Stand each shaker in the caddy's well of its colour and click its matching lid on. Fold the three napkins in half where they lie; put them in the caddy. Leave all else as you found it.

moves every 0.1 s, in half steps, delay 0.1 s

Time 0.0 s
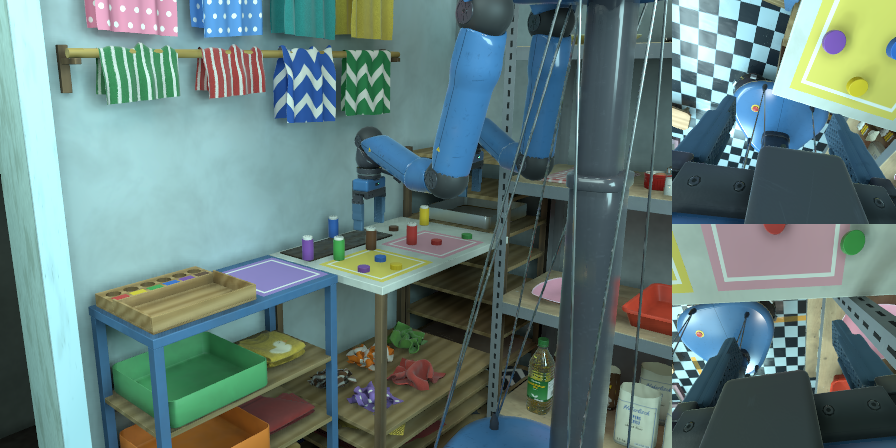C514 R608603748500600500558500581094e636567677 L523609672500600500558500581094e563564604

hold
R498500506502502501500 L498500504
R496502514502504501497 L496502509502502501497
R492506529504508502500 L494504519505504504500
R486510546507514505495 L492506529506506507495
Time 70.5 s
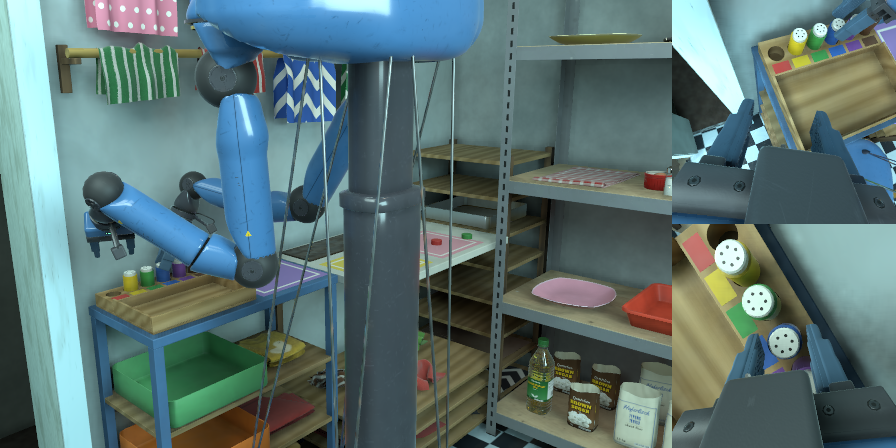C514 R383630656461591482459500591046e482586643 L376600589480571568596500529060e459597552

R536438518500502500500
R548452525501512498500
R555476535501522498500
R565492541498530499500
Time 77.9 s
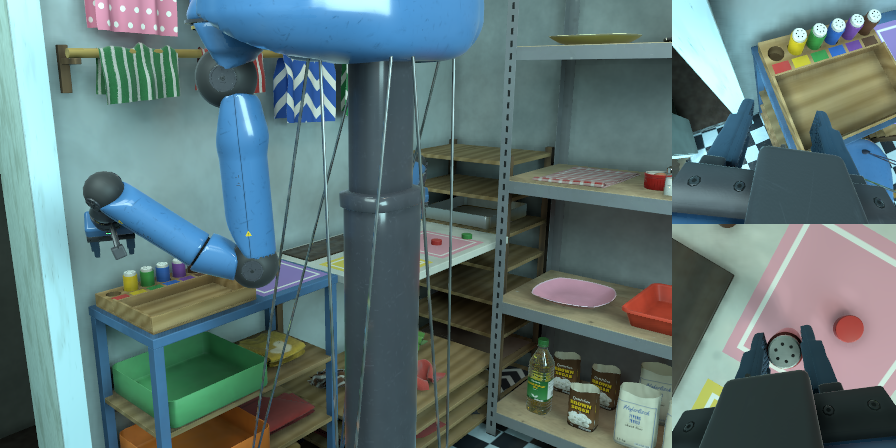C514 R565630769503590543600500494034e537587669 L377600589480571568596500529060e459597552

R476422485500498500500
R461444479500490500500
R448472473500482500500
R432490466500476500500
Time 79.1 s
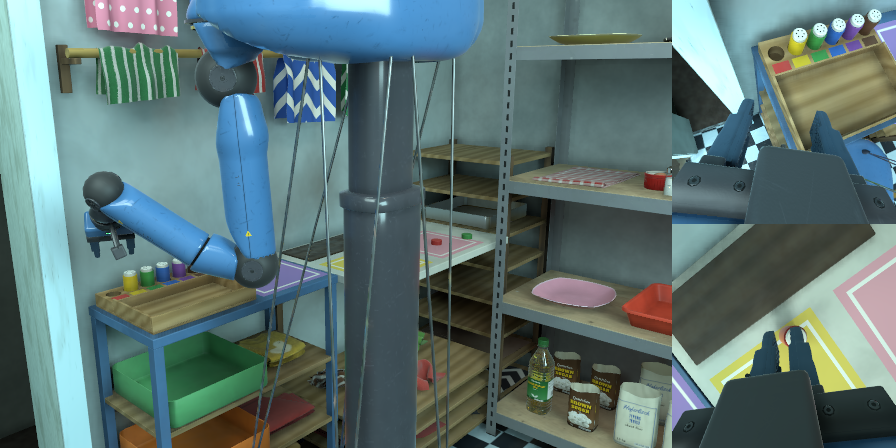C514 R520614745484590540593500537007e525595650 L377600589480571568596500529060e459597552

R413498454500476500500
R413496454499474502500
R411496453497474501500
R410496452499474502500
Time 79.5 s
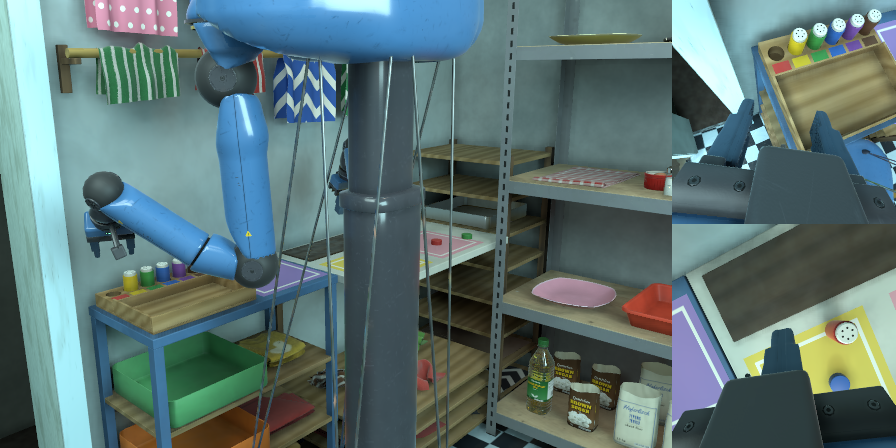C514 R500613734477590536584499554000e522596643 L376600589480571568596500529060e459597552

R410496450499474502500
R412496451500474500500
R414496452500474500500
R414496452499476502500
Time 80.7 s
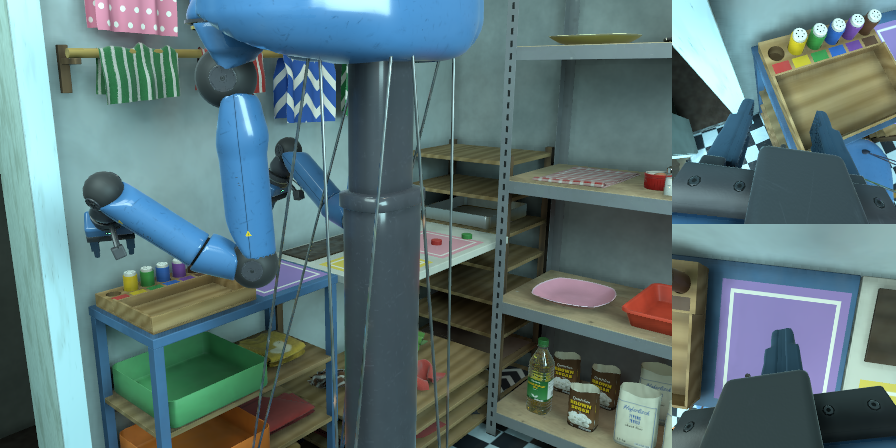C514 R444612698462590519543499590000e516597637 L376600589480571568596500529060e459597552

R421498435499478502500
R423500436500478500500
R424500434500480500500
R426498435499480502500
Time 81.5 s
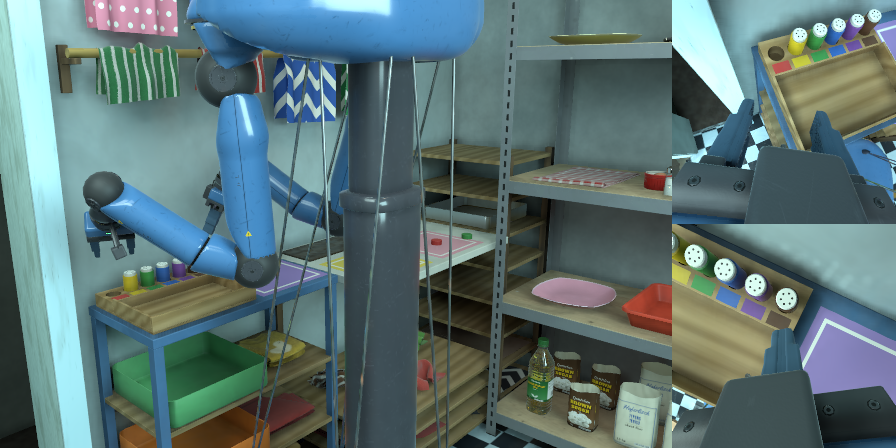C514 R410611669459591506513500599000e502594639 L377600589480571568596500529060e459597552

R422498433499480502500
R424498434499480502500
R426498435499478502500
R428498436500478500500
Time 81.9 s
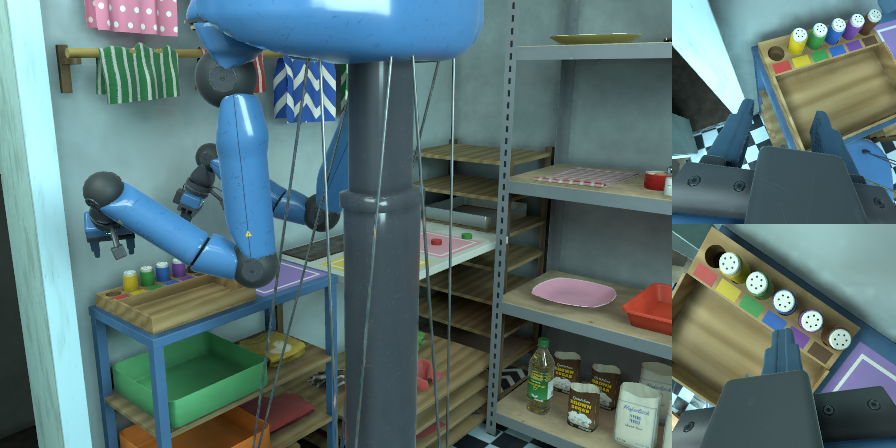C514 R393611654458591499497500600000e491591638 L376600589480571568596500529060e459597552

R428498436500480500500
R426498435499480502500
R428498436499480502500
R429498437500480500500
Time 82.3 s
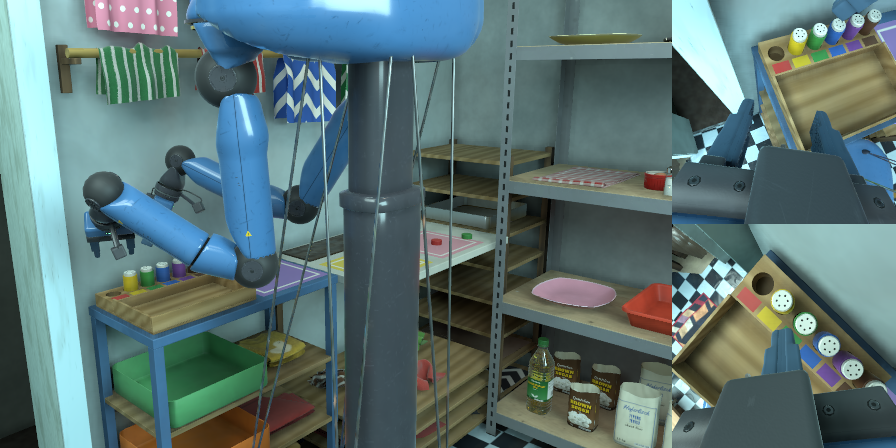C514 R377611639458591492481500598000e478585636 L376600589480571568596500529060e459597552

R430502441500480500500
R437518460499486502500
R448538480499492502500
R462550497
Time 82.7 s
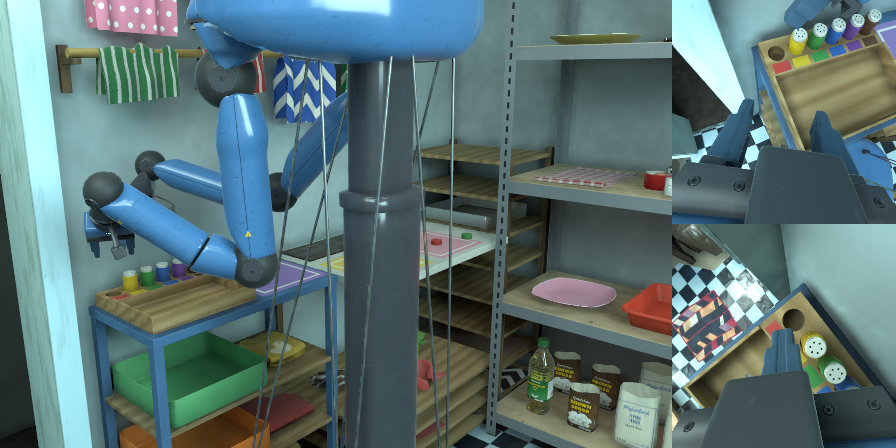C514 R362614628460591487469500595000e465576632 L376600589480571568596500529060e459597552

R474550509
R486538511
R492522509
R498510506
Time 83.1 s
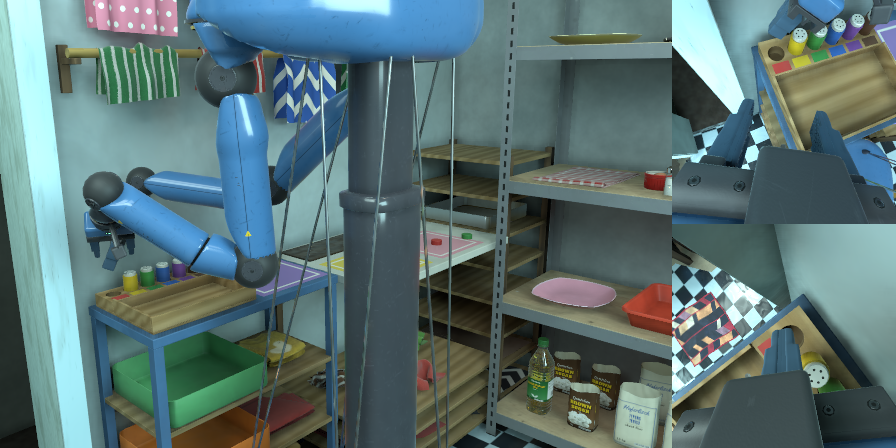C514 R357624629460591487468500595000e461572633 L376600589480571568596500529060e459597552

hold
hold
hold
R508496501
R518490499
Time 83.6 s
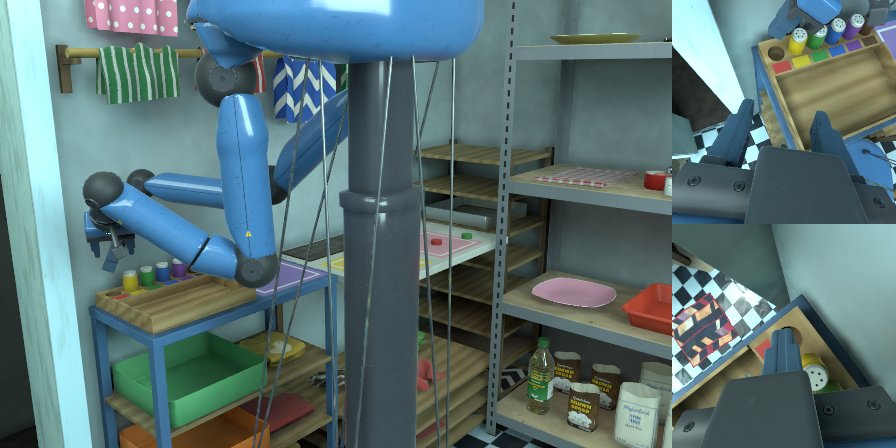C514 R357624629459590487468500595000e460572633 L377600589480571568596500529060e459597552

R533484499
R550476500
R569472508
R581472520500500500540
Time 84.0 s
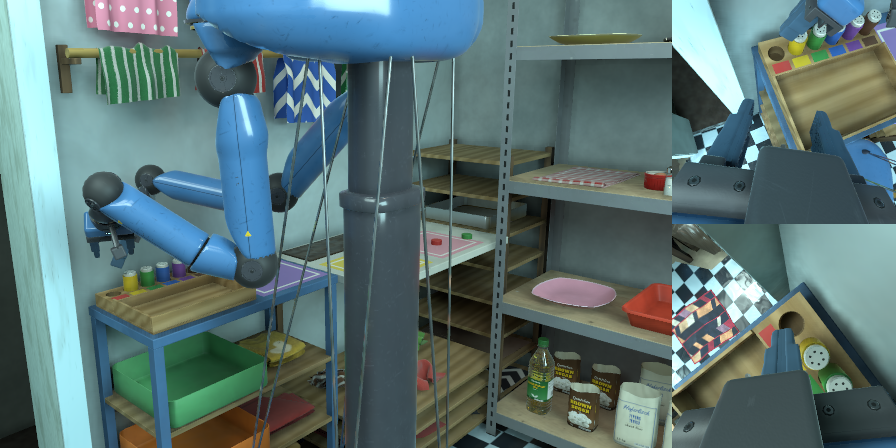C514 R364621629459590487469500595000e467578633 L376600589480571568596499529060e458597552

R574482534500510500540
R565494546499520497540
R567500557499522497540
R571500563500522500540
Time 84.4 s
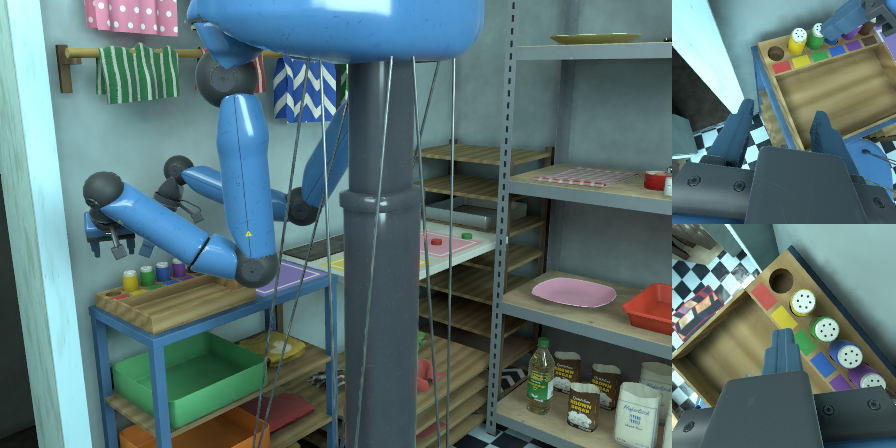C514 R380617636458590490476500597000e481587634 L377600589480570568596500529060e458597552

R573500567500522500540
R573500567501522498532
R573500567501522498500
R575500568500522500500
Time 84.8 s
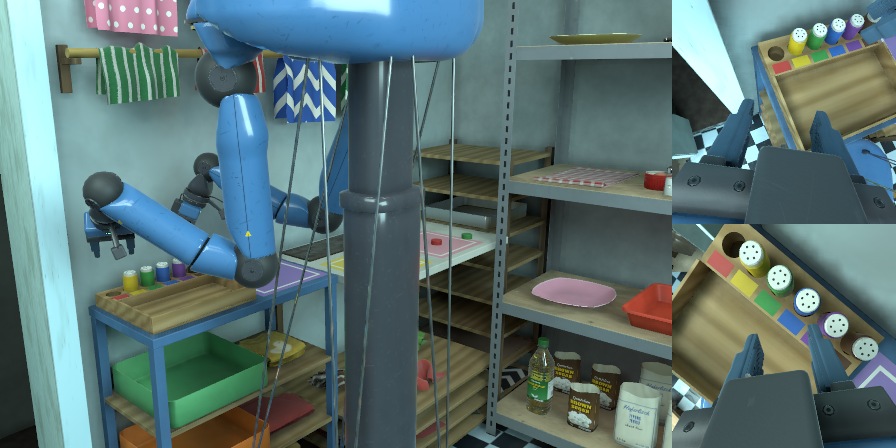C514 R396616650457590497492500600055e494592636 L377600589480570568596500529060e458597552

R575500568500522500500
R575500568501522498500
R573500567501522498500
R572498564500522500500
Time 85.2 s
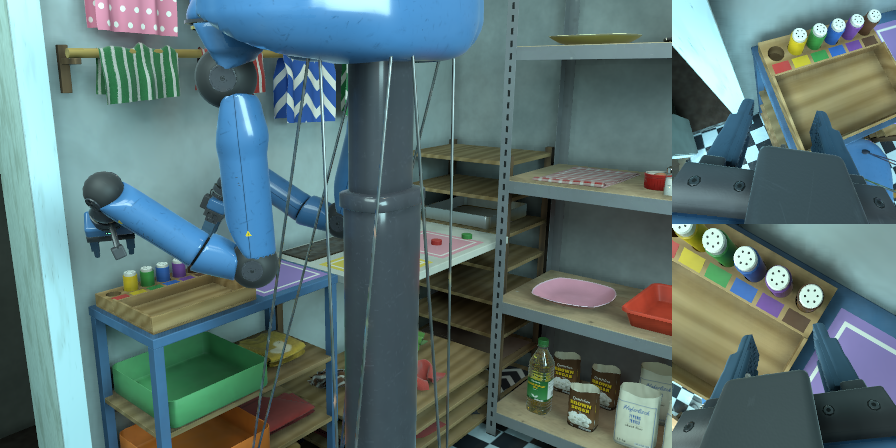C514 R413616665457590504509500600058e506595637 L376600589480570568596500529060e458597552

R574498565500522500500
R575500568501522498500
R575500568501522498500
R575500568501524498500
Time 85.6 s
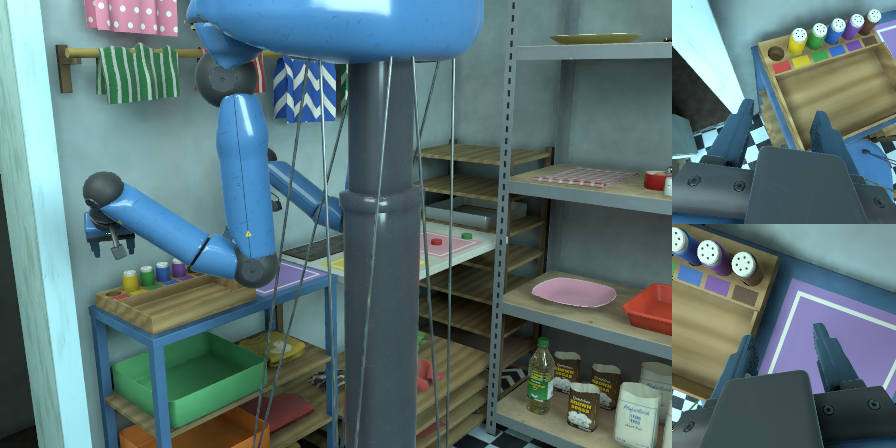C514 R430616680459590510526501597058e515597635 L377600589480570568596500529060e458597552

R578502567501526498500
R580502563501526498500
R579502560501526498500
R581502559500526500500
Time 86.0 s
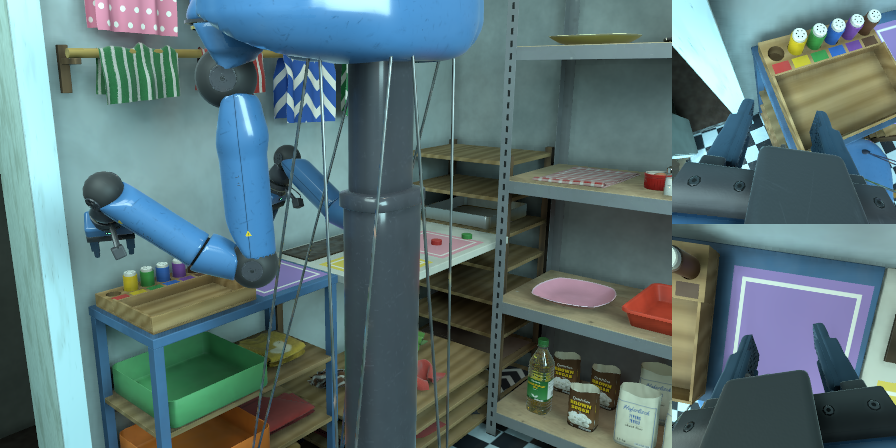C514 R447616694462591518543501590058e520597633 L377600589480570568596500529060e458597552

R583504556502526501500
R584504554503528499500
R588506553501530498500
R589506552501530498500
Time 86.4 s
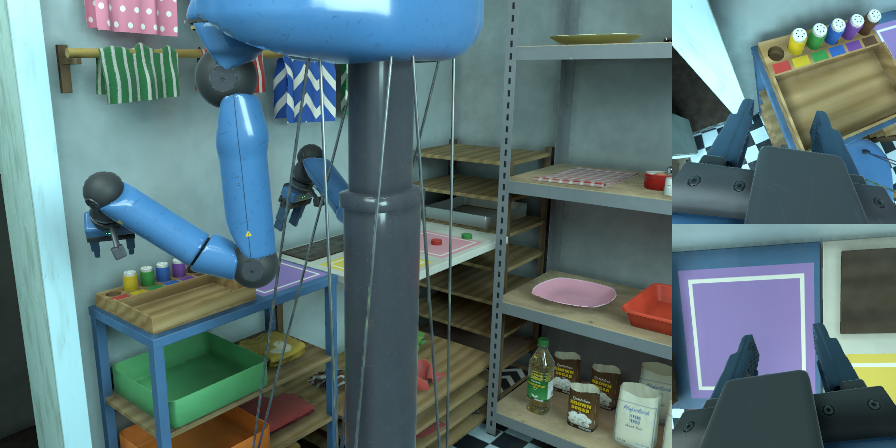C514 R465617707466590525561501580058e523597630 L377600589480570568596500529060e458597552

R590506550501530498500
R590506550501532498500
R590508550501532498500
R590508550500532500500
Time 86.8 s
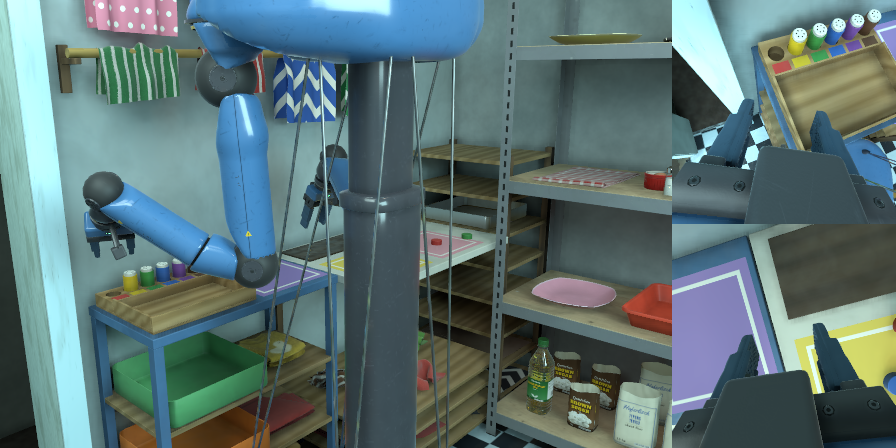C514 R485618718473591532577500563058e523597629 L377600589480570568596500529060e458597552

R590506550500532500500
R591506551501532498500
R590506550501532498500
R587506546501532498500
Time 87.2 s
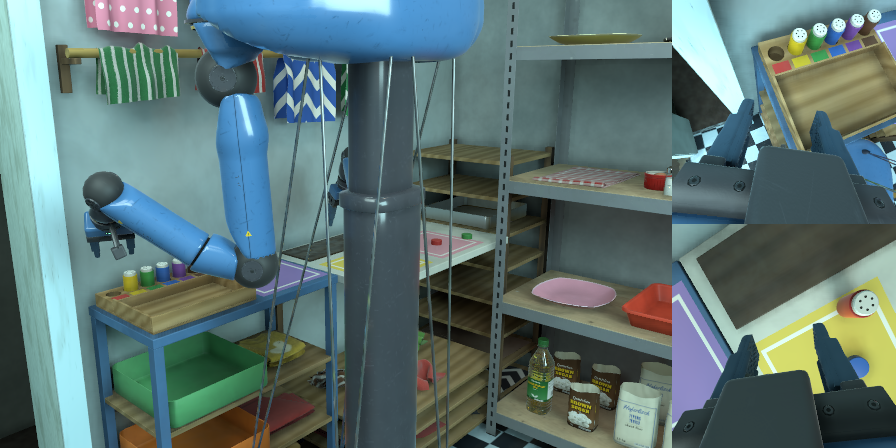C514 R505620728481591538590501543058e523597633 L377600589480570568596500529060e458597552

R576506542501526498500
R560504533501520498500
R539502521501514498500
R523500512500510500500
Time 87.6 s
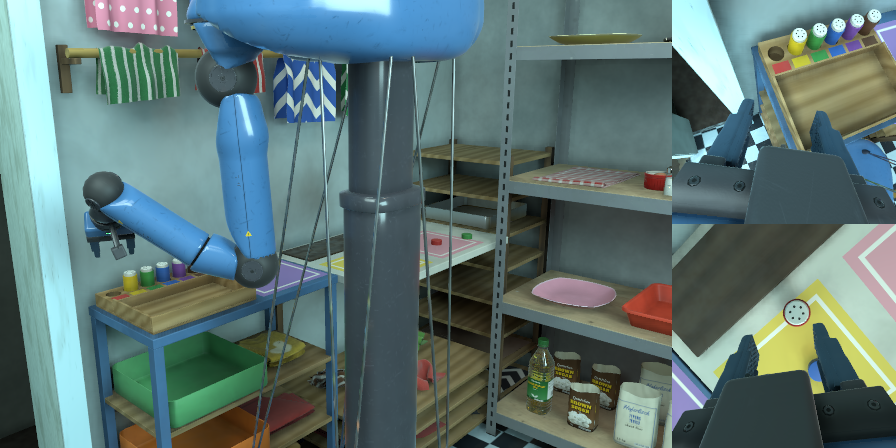C514 R521621737489591541597500525058e524597639 L377600589480571568596500529060e458597552

R510500507
hold
hold
hold
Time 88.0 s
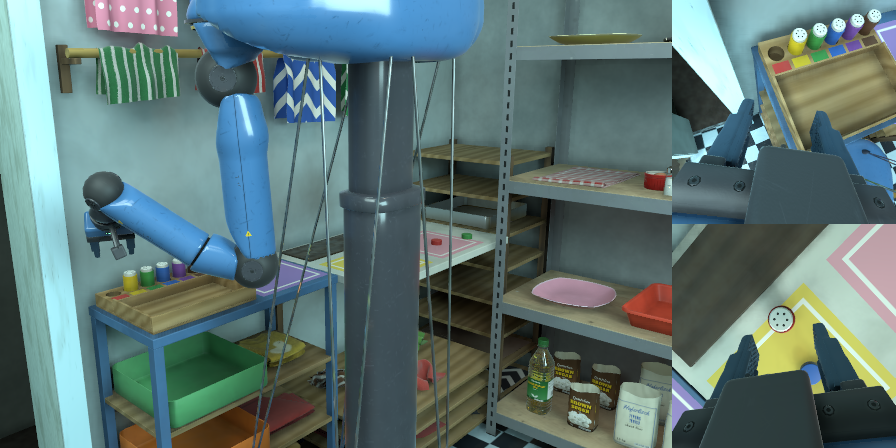C514 R525621739491591541598500520058e524597640 L377600589480571568596500529060e458597552

R499504502
R498512504
R497522507
R494532513501500498500
R494542519
